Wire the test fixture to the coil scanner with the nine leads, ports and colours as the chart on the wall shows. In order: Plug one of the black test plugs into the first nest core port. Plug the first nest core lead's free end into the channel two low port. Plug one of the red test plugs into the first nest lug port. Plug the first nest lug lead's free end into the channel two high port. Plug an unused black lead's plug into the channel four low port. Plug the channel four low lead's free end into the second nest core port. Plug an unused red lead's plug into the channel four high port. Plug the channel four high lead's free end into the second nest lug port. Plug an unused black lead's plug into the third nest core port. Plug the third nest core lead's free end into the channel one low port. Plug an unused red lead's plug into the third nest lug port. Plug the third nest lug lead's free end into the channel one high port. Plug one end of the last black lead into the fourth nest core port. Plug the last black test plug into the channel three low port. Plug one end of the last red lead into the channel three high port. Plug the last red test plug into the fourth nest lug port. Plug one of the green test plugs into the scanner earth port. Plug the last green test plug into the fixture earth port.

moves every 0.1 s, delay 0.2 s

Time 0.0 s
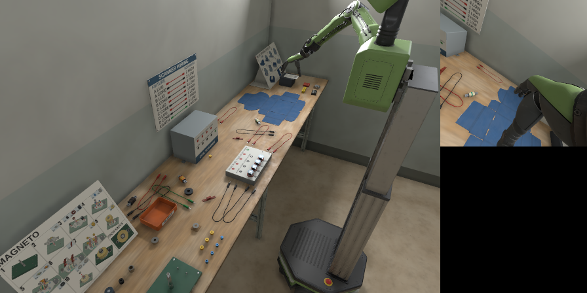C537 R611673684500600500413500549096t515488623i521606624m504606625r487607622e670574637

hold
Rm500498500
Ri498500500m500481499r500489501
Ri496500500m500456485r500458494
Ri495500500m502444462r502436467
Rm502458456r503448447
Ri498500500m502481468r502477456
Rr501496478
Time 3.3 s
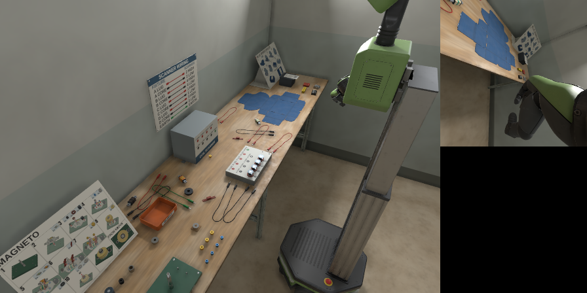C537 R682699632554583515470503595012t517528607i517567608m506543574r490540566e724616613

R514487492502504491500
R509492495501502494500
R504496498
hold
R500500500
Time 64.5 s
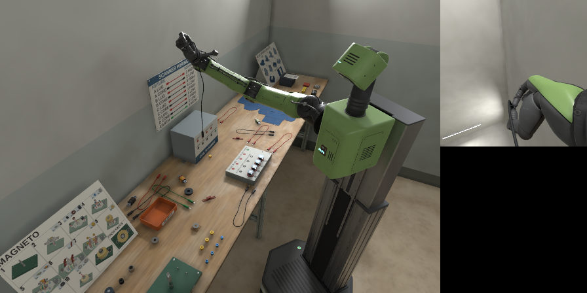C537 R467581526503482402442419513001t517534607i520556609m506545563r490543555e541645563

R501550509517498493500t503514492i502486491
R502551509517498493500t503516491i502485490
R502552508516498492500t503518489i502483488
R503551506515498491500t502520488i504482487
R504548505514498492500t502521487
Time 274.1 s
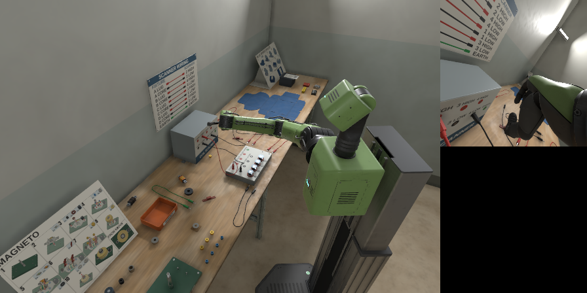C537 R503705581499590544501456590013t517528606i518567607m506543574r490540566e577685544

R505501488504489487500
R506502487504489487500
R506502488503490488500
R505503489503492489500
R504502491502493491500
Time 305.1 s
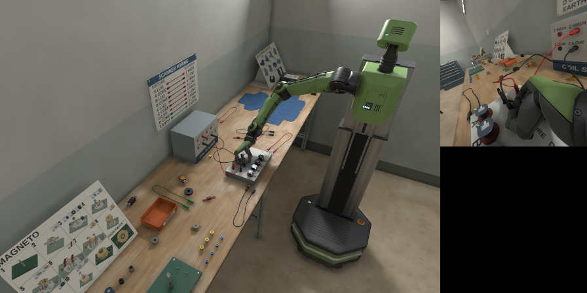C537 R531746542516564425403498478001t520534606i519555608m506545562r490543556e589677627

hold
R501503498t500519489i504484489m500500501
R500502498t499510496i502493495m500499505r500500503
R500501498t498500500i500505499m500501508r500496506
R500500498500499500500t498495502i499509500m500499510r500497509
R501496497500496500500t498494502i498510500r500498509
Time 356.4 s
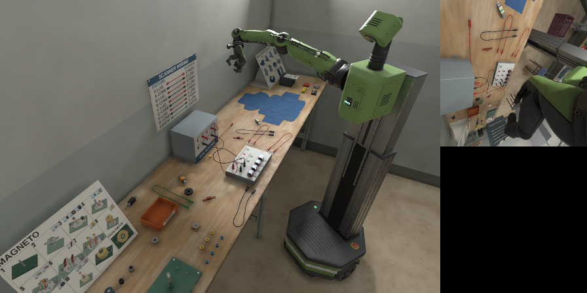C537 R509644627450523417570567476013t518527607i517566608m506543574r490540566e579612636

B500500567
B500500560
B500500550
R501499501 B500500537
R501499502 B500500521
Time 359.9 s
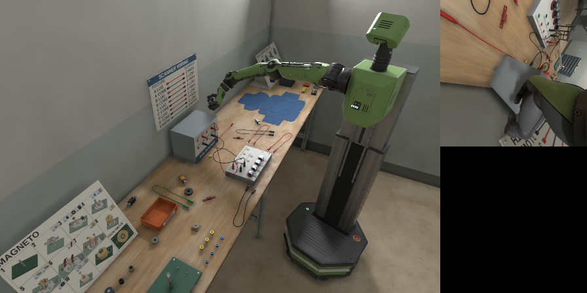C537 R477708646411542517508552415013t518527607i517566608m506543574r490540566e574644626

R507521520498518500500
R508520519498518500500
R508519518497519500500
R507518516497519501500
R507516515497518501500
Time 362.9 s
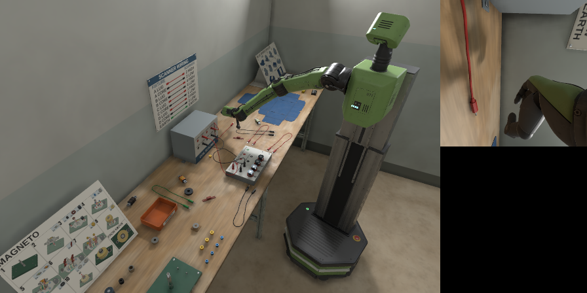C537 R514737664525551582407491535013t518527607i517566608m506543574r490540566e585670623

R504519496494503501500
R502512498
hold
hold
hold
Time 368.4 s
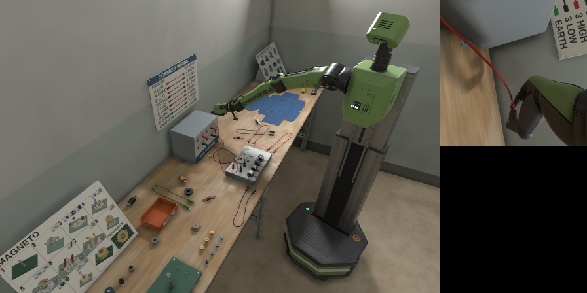C537 R491737664482577562402483492001t518535606i518557608m506545563r490542556e583660627

R497488491488485496500t501509495i502491495
R500488489487485495500
R503487488487486494500
R506486487488487492500i501492495
R510485486488488490500i501491495
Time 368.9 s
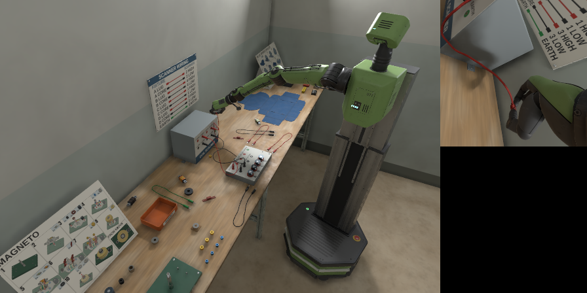C537 R489732658473590535406484469001t518535606i519557608m506545563r490543555e580651629

R512484486487490489500
R515483486487491488500t501512494i502489494
R517482485488491487500t501513493i503487493
R518480485489492486500t501515491i503486491
R519479485489493485500t502517490i504484489
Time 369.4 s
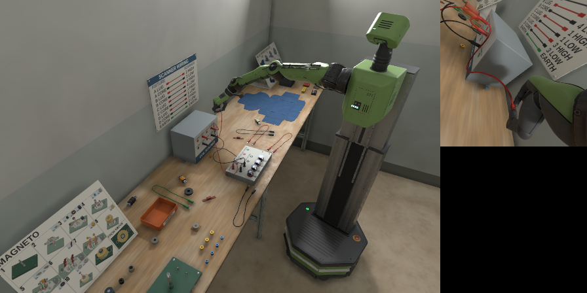C537 R495724650488599509412493453001t518535606i518557608m506545563r490543555e577644628

R520477484489495484500t502519489i504483488
R519476483490496483500
R519475482490496483500t502520488i504482487
R518474480490497483500
R517473478490498482500
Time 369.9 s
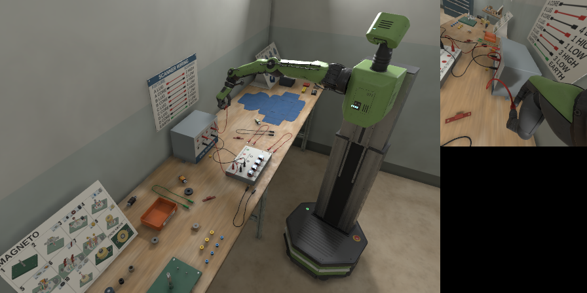C537 R506712641517598490418508443001t518535606i518557608m506545563r490543555e572638625

R517473477491498482500
R515473474490498483500
R514474472490498483500
R514474469490497483500
R512474466489496484500
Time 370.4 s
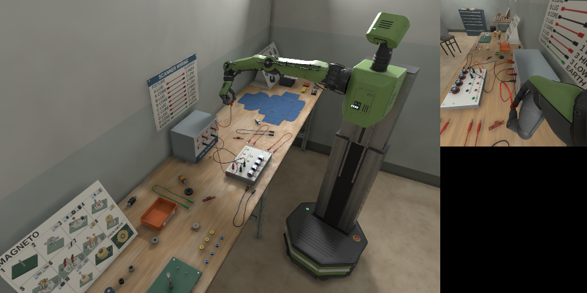C537 R516697628547584475426523437001t518535606i519557608m506545563r490543555e568634621

R510475461488494485500
R509477456488491487500
R507481451488489490500
R505484446489488493500
R504491444490489496500
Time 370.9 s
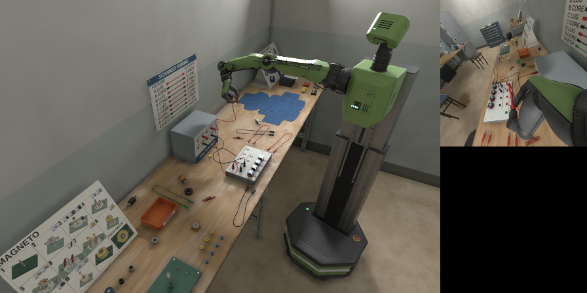C537 R523683607572562468442528424001t518535606i519557608m506545563r490543555e564629615

R503499443491491501500
R502508445493494506500
R500517448495497509500
R498524452496501512500
R496529457497504514500
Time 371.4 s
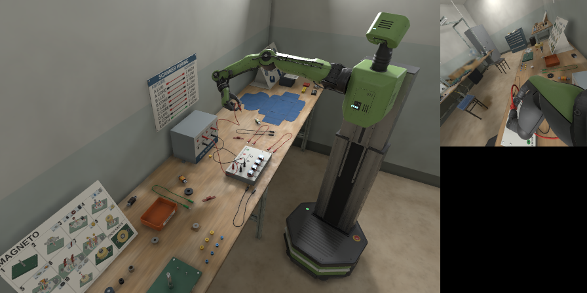C537 R525682577578557472457515411001t518535606i519557608m506545563r490543555e561623611

R496530463499506515500
R496531468500508514500
R496533475501512512500
R497536482501515510500
R498537490501518507500
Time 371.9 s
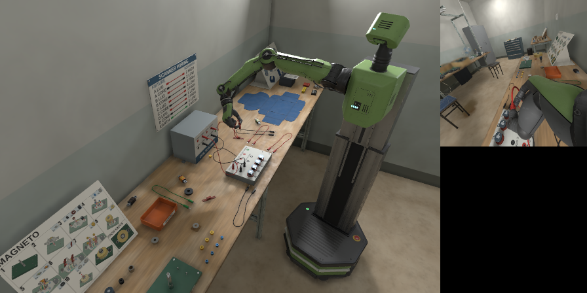C537 R524697556560572465448502415001t518535606i519557608m506545563r490543555e563625614

R498536497501520504500
R499534501501521502500
R500532501500521501500
R500529501500520501500
R500526501501520501500t502518490i504483489
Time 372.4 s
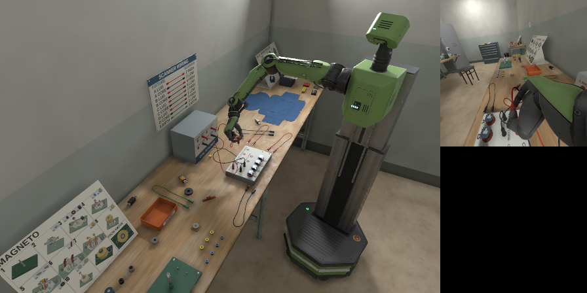C537 R523716552540576449422499437001t518535606i519557608m506545563r490543555e570637622

R501524500501520500500t502519489i504482488
R501522500500519500500t502517490i504483489
R501520501500518500500t502516491i504484490
R501516501501516500500t501512494i502488493m500500499
R502513500501513500500t501510495i502490494
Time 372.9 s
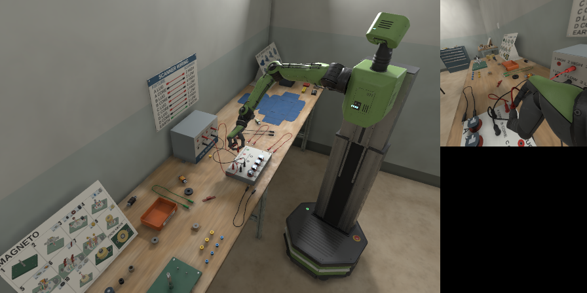C537 R522730552519576438405499470001t518535607i518557609m506545563r490543555e579650628

R502510499500510500500
R501506499500507500500
hold
R500500500
hold
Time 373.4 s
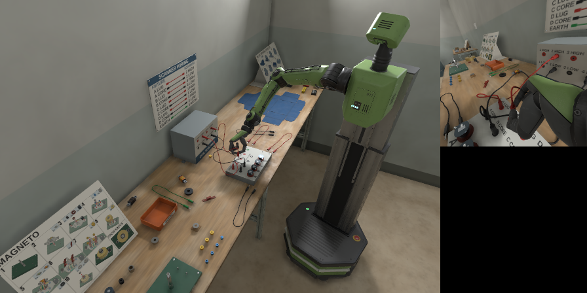C537 R522735552506577436401499489001t518535607i518557609m506545562r490543555e584657630

hold
R501503500501502501500
R501508500501505503500
R500510498501506503500
R499509498501507502500
R497507496500507502500
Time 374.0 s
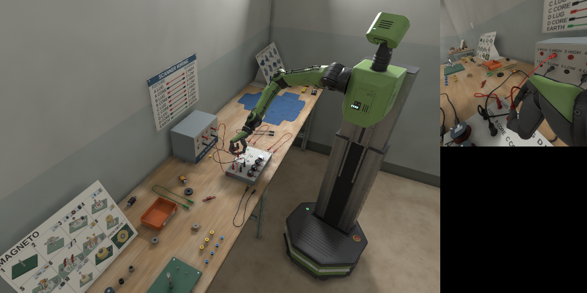C537 R522738552501578437400497494001t518535607i518557609m506545562r490543555e588663630

R496504496500507501500
R494502496500507501500
R493500496499506501500
R492500495499506501500
R492500495500507501500
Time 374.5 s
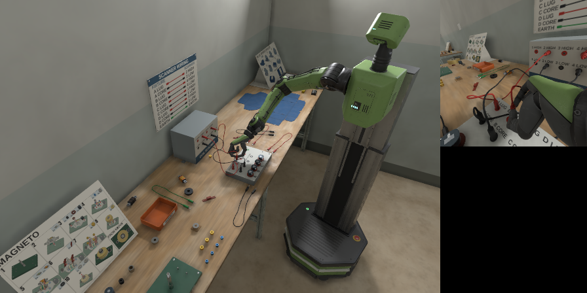C537 R520740550492578438400494506001t518535607i518557609m506545562r490543555e591671627

R492500495500507501500
R491500496500506501500
R490500498499507501500
R489499498499507500500
R489500499500507500500
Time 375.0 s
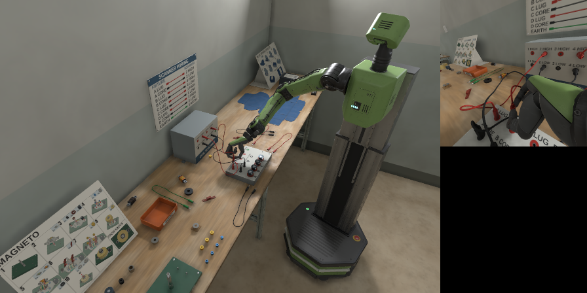C537 R515740548483577439402493518001t518535607i518557609m506545562r490543555e593678623

R489501499500506500500
R489502499500506500500
R489504500501507500500
R489504500501507499500
R490504500500507499500
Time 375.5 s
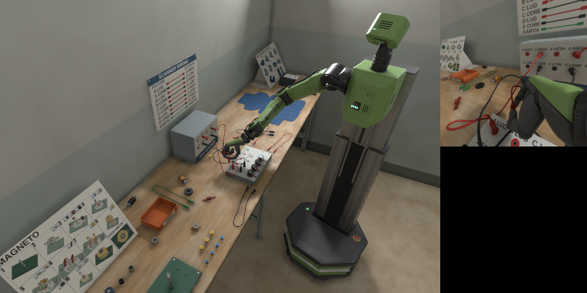C537 R509741548476577441405493531001t518535607i518557609m506545562r490543555e593684618

R489503500500506499500
R488503500501506499500
R488500501501506499500
R490495502500506499500
R495490503500504500500
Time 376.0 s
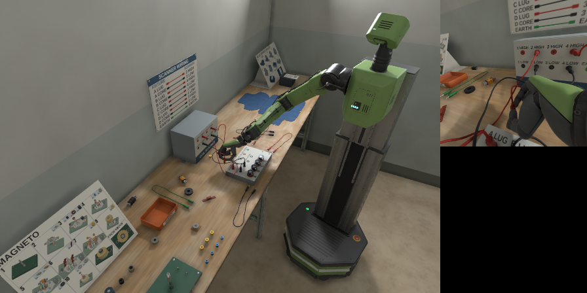C537 R502743548470578445409495542001t518535607i518557609m506545562r490543555e592688612

R501485504501499502500
R505486505500495503500
R507489505499491503500
R509492503499489502500
R510493502499488502500
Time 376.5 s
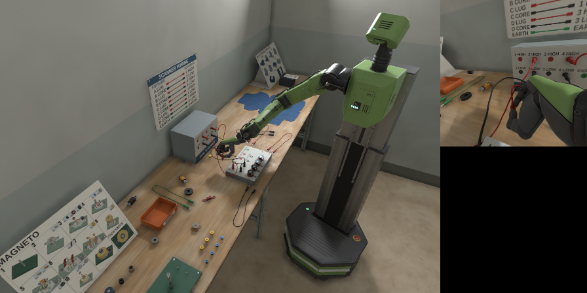C537 R502737550469577445409493541001t518535607i518557609m506545562r490543555e590682618

R513494500499487501500
R516495499500487500500
R519496499501487499500
R521498499501487498500
R522500497501488498500
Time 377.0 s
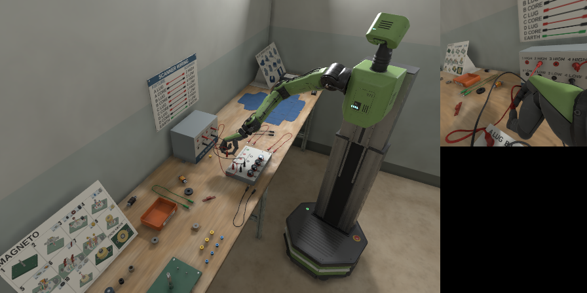C537 R509734550481576438402491519001t518535607i518557609m506545562r490543555e587669626

R522502495501488499500
R518504495500490499500
R512506497498494500500
R506505498498497500500
R503502499
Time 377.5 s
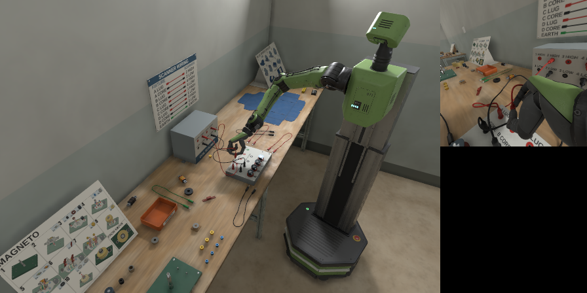C537 R520735548496577437400494498001t518535607i518557609m506545562r490543555e588665629

hold
hold
hold
hold
hold
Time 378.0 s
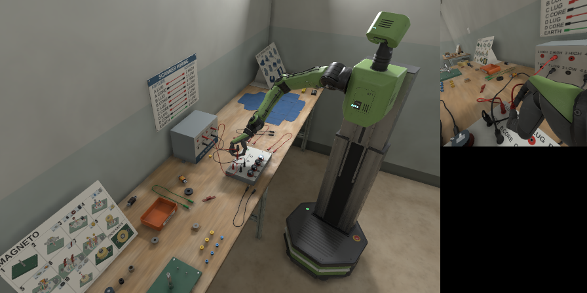C537 R521736548497576435400493497001t518535607i518557609m506545562r490543555e589666628

R500501500501502499500
R500503500502506499500
R500505499502509499500
R501505499502511499500
R501505499502510499500
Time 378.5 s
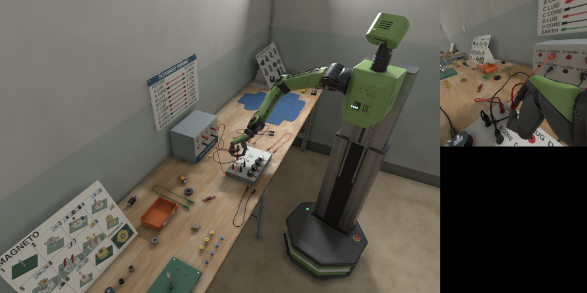C537 R521738548493578438400495505001t518535607i518557609m506545562r490543555e590668628

R501504500502509499500
R500504500501507499500
R500504499500504499500
R500503500499502499500
R500503500
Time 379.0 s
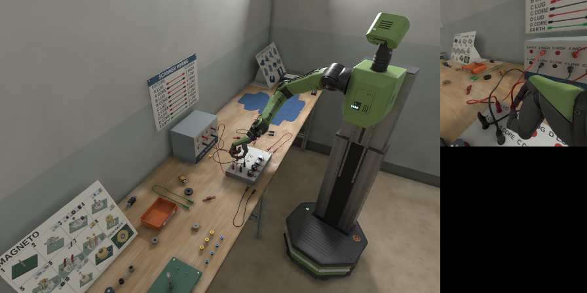C537 R521740548485579441402496519001t518535607i518557609m506545562r490543555e593675626

R500503500500501500500
R500502500500501500500
R500501500
hold
hold
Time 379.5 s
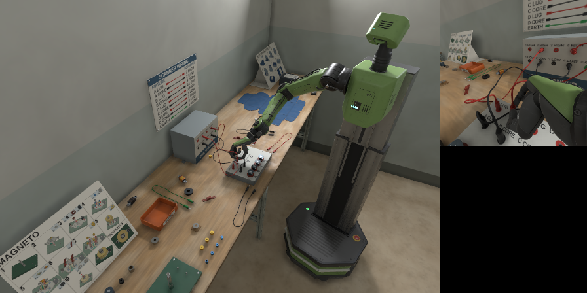C537 R521741548485579441402497521001t518535607i518557609m506545562r490543555e594677625

hold
hold
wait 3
R500502499499501500500
R500503499
hold
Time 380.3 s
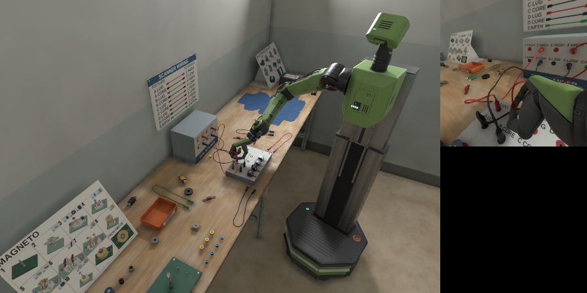C537 R521742548485579440402498522001t518535607i518557609m506545562r490543555e595677625

hold
R500503500499501499500
R500505500499502499500
R500505500499502499500t501511494i502489494m500500501
R500505500t501513493i503487493
R500504500t501515491i503486491
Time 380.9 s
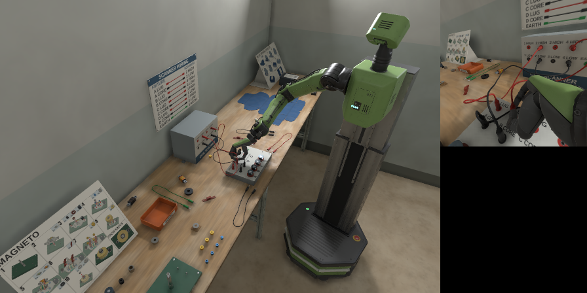C537 R521743548484578439403499524001t518535607i518557608m506545562r490543555e596679624

R501504500500501500500t502517490i504484490
R501505500t502519489i504482489
R501505499t502520487i504481487
R500505498500501499500
R500505498499501499500
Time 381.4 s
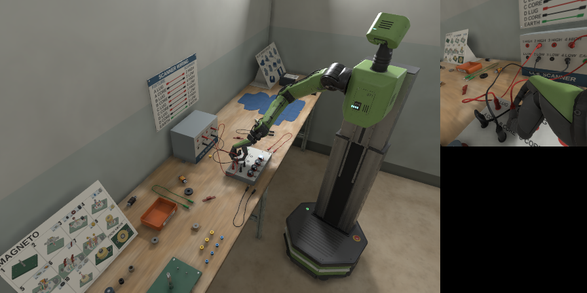C537 R521744548484578439403499525001t518535607i518557608m506545563r490543555e597680624

R499505499
R498506500500501500500
R498505500501501500500
R499505501
R500506501501500500500
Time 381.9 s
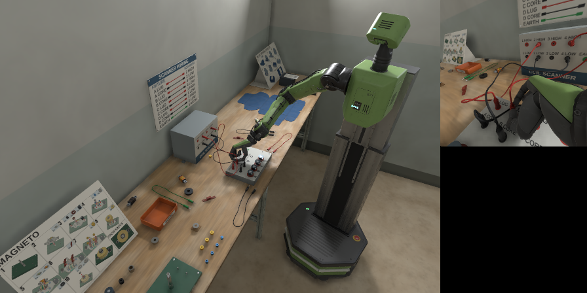C537 R521745548483577439403500526001t518535606i519556608m506545563r490543555e597682623

R501507501
R501506500
R501505499
R500506499500501499500
hold
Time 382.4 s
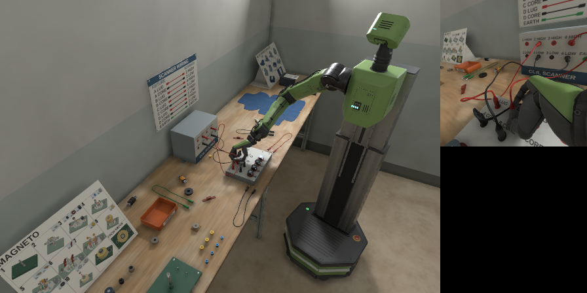C537 R521745548483578439403500526001t518535606i519557608m506545563r490543555e597682623

hold
R500503499501499500500t501511495i502490495
R500500499502497501500t500500501i500499500
Rt500498500i500501500
Rt500496501i499503500
